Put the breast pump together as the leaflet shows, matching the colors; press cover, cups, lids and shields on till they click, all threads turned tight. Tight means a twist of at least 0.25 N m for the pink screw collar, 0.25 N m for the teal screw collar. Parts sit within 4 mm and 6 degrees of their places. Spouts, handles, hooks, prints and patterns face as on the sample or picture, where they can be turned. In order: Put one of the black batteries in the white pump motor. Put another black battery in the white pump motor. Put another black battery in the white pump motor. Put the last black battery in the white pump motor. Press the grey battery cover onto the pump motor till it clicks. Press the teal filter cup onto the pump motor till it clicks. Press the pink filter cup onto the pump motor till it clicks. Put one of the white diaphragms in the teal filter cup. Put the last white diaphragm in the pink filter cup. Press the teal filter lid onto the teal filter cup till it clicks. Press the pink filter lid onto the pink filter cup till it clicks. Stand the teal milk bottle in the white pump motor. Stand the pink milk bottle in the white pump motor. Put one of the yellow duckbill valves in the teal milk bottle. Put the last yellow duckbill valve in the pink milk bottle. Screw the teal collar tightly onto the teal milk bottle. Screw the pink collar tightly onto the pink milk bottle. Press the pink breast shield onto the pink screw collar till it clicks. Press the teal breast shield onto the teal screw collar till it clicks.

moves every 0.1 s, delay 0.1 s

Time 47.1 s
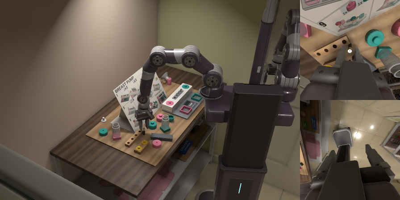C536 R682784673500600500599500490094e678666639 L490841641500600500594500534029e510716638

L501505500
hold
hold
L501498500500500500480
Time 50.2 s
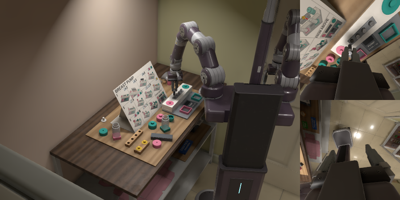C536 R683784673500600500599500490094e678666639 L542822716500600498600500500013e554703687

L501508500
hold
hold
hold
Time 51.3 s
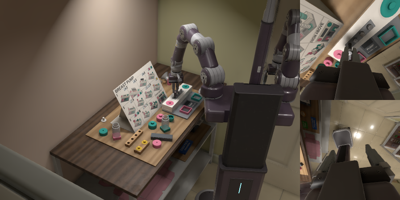C536 R682784673500600500599500490094e678666639 L542825716500600499600500500013e554705688

L501500499
L501502499
L501503498
L500504498
L500504498
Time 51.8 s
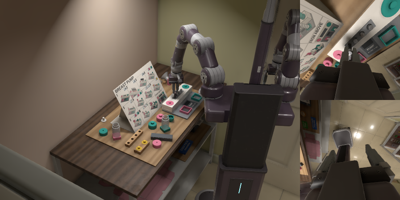C536 R682784673500600500599500490094e678666639 L542826716500600499600500500013e554706688

L501504499
L501504499
L500504499
L500504499
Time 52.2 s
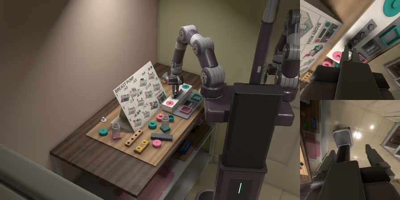C536 R682784673500600500599500490094e678666639 L542829716500600499600500500013e553708689

L501504499
L501504499
L501504499
L500504499
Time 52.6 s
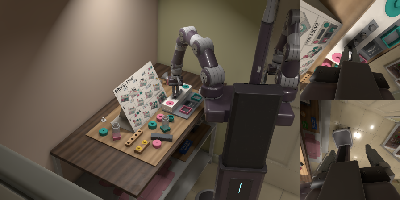C536 R682784673500600500599500490094e678666639 L542831716500600499600500500013e553710690

L500504499
L501504499
L501504499
L500504499
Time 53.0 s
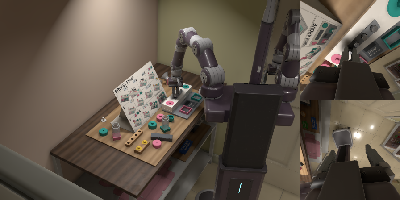C536 R682784673500600500599500490094e678666639 L542833716500600499600500500013e553712690

L500504499501500500500
L500503499
hold
L501499499
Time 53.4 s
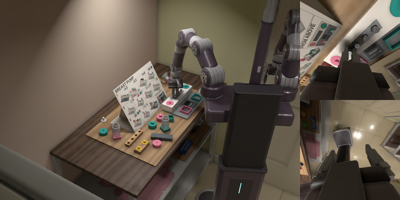C536 R682784673500600500599500490094e678666639 L542835716501600500600499500013e552713691

hold
hold
L500499499500500500510
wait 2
L501499499
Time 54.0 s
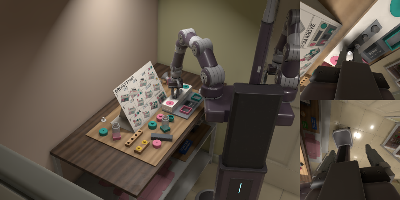C536 R682784673500600500599500490094e678666639 L542835716501600500600499500023e552713691

L501495499
L501488499
L499481495500498501500
L495477488500495501500
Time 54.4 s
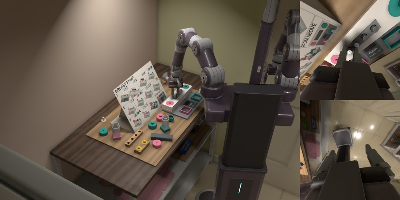C536 R682784673500600500599500490094e678666639 L542832716500600500600500501023e553709689

L490480479500490500500
L486487470500486500500
L484493465500483500500
L485495463500482500500
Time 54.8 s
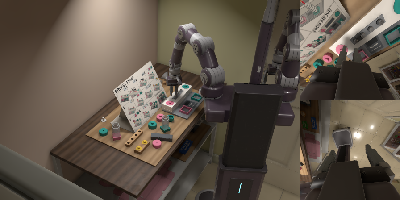C536 R682784673500600500599500490094e678666639 L536824704500600500598500521023e548701682

L486495462499482500520
L487494462499482500500
L487494461500482500500
L488495461500482500500
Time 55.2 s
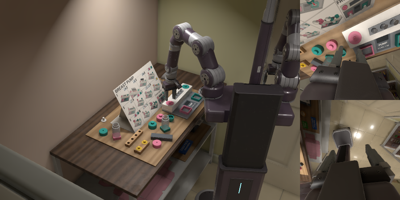C536 R682784673500600500599500490094e678666639 L530822690500600500590500544043e541697673

L489495461499482500500
L489495461499482500500
L489496460500482501500
L490497460500482501500
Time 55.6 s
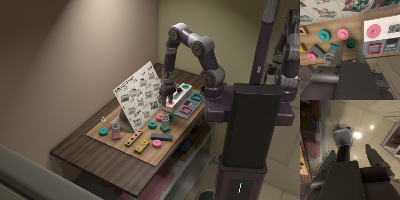C536 R682784673500600500599500490094e678666639 L525820673500600500575500566043e535694662

L491498460500483500500
L491498460500483500500
Re500500499 L492499461500482500500e483498472
L492500461500482500500e484499470
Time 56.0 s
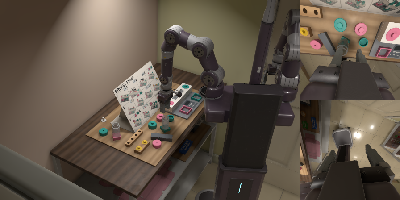C536 R682784673500600500599500490094e678666639 L521820656499600500555500584043e528693650

L491501460500482500500e487501468
L492501460500482500500
L494509463500484500500
L495522468500486500500
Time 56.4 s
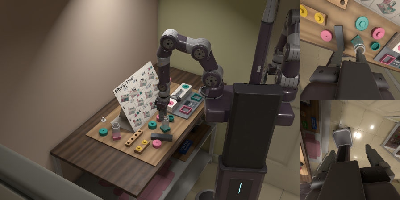C536 R682784673500600500599500490094e678666639 L517821639500600501530499595043e522695636

L496531477499489500500
Re500500499 L497534487499494500500e480535491
L499530494499497501500
L500521497
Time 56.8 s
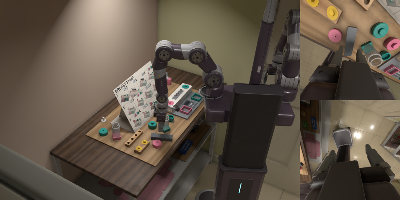C536 R682784673500600500599500490094e678666639 L516836630500600500516500599043e514708630

L501511499
L501504500500500500500
hold
hold
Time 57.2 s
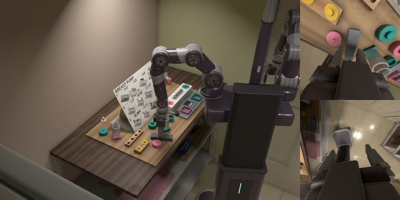C536 R682784673500600500599500490094e678666639 L516839630500600500516500599043e513712630

hold
hold
L502506502500499500500
L504513503
L503517503
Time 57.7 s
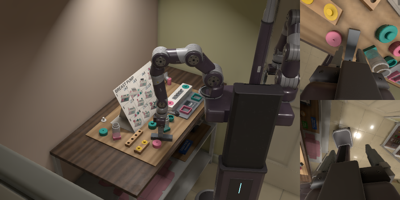C536 R682784673500600500599500490094e678666639 L516841630500600500515500599043e512715631

L502517502
L501515500
L501512500
L502506500
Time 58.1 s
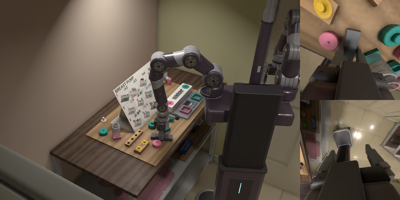C536 R682784673500600500599500490094e678666639 L516848631500600500515500599043e510722631

hold
hold
L501499500500499501460
L501499500500499500460
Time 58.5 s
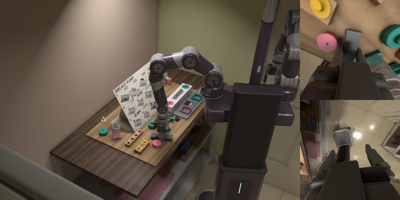C536 R682784673500600500599500490094e678666639 L517850631500600500515500599043e510722632

L501499500500500500460
L500499499500500500490
L501499499500500500490
L501499500500500500490
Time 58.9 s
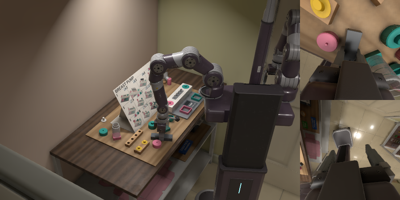C536 R682784673500600500599500490094e678666639 L516849631500600500515500599034e510722631

hold
hold
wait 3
L501492500
L501483500
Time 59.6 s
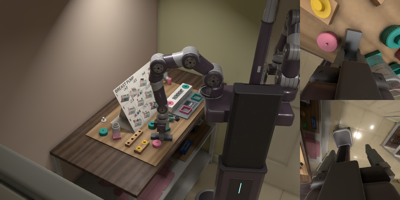C536 R682784673500600500599500490094e678666639 L516847631500600500515500599034e511721631

L501472500
L501463502
L502455506500498500500
L504452511500496500500
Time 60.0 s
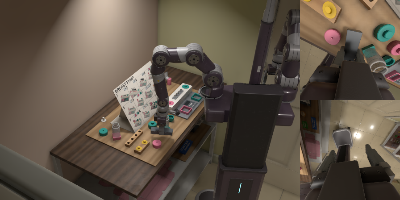C536 R682784673500600500599500490094e678666639 L517833632499600500513500599034e516705632

L506458522501493500500
L508468534501489499500
L510481543500486499500
L512492548500484499500
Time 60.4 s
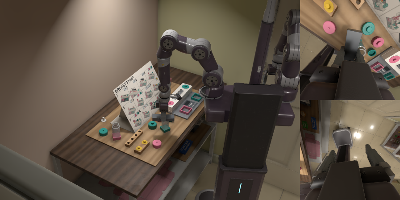C536 R682784673500600500599500490094e678666639 L521819648500600500495500600034e526692644

L513498551501483500500
L512499551501483500500
L511498552501483500500
L512499552501483499500e521503535
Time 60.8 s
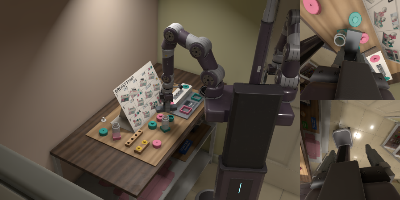C536 R682784673500600500599500490094e678666639 L526819667499600499472500596034e532692663

Re500500502 L513501552501483499500e528507527
L514501551500482500500
L517503551501482500500
L518505550501483500500
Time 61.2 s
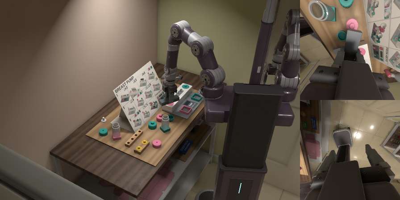C536 R682784673500600500599500490094e678665639 L532820689500600499448501585034e543695675

L518504549501483500500
L519504548501483500500
L521505547501483500500
L522505546501484499500
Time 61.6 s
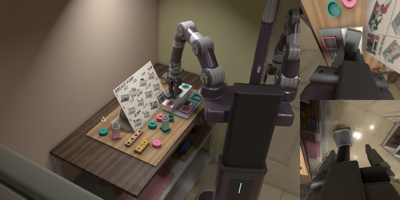C536 R682784673500600500599500490094e678665639 L540823710499600499428501569034e552701686

L521505540501486499500
L518505532501488500500
L512507521501491500500
L507508511501495500500
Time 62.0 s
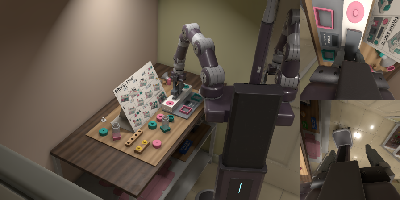C536 R683784673500600500599500490094e678665639 L548826725500600499416501555034e558707692

L503505504
hold
hold
L500502499
L500505499
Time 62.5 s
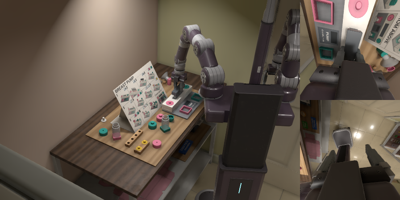C536 R682784673500600500599500490094e678665639 L548827725500600499416500554034e558709693

L500506499501499500500
L500506498
L500505498500500500500
L500505499
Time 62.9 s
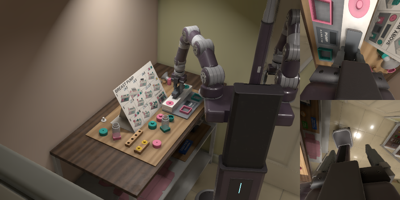C536 R682784673500600500599500490094e678665639 L548830725500600500415500553034e558711694

L500506499
L500506499
L500505500
L501505499
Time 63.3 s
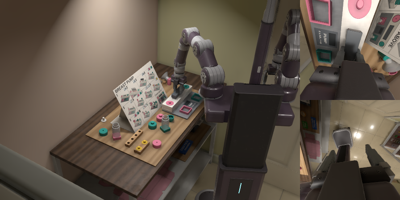C536 R682784673500600500599500490094e678665639 L547834725500600500416500554034e558714695

L501506499
L501507499
L500509499
L500511499
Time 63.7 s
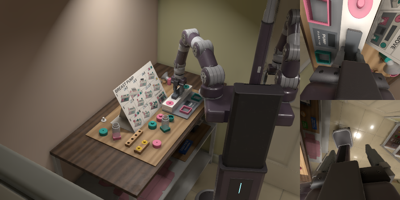C536 R683784673500600500599500490094e678665640 L548835725500600499416500554034e557716696

L500511499
hold
hold
L500508499
L500505499
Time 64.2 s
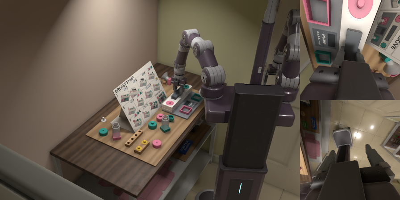C536 R683784673500600500599500490094e678666640 L548835725500600499416500554034e557716696

L500503499
L500501499501500500510
hold
hold
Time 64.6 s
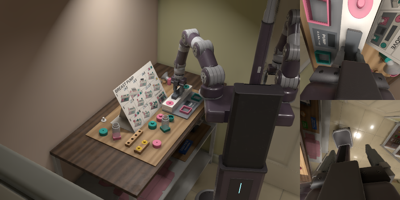C536 R683784673500600500599500490094e678666639 L548835725500600499416500554034e558715695

hold
hold
hold
L500497499
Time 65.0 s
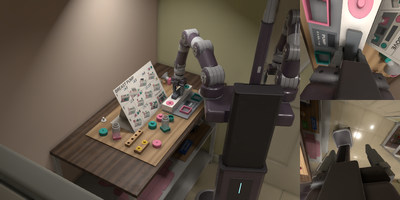C536 R682784673500600500599500490094e678665639 L548836725500600500416500554044e557716695

L501491499
L501484498500500499500
L499477493500502499500
L496474486500505500500
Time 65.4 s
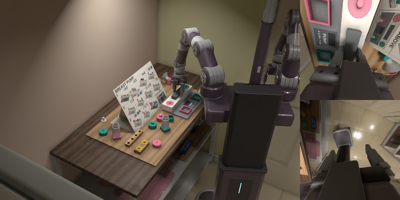C536 R682784673500600500599500490094e678665639 L548831725501600500416500554044e557710693

L492483471500510500500
L488494457500515500500
L485499451500517500500
L485501449500518500516
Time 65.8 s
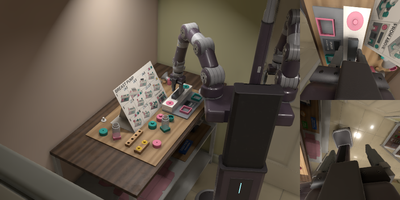C536 R683784673500600500599500490094e678665639 L542825708501600501429500570044e552702686

L485504449500518501500
L485507449499518501500
Re500500501 L485510450499518501500e478506476
Re500500502 L486513452500517500500e483511468
